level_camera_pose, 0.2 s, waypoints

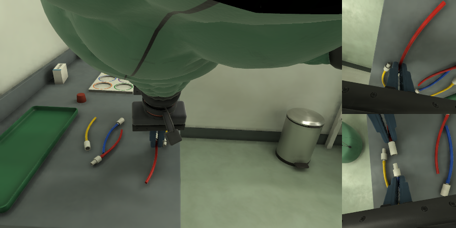R -30 359 606, 4 94 -35, -99 -1 -12, 5. L -20 358 507, -5 94 35, -99 -1 -12, 5. Camera 391, 2 48 87, 100 -4 0
R492590402504594465401499488005 L495590377495594535401499488005

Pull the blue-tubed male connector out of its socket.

R489588408489593465401488499000 L489593377496594535401500488000
